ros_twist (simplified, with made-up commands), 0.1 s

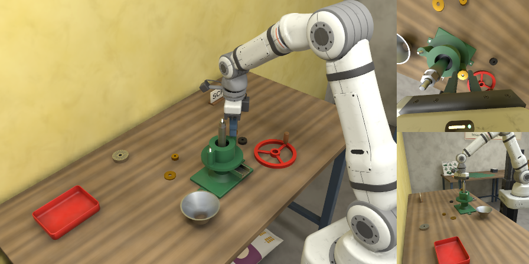R 115 -503 979, -1 1 -100, -60 -80 0, 25. Base. Camera 644 321 1709, -35 -72 -60, -88 46 -3

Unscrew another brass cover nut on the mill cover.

twist: {linear: {x: 0.000, y: 0.000, z: 0.000}, angular: {x: -0.01, y: -0.02, z: 2.07}}
gripper: {position: 0.000}
cmd_vel: {linear: {x: 0.000, y: 0.000}, angular: {z: 0.00}}
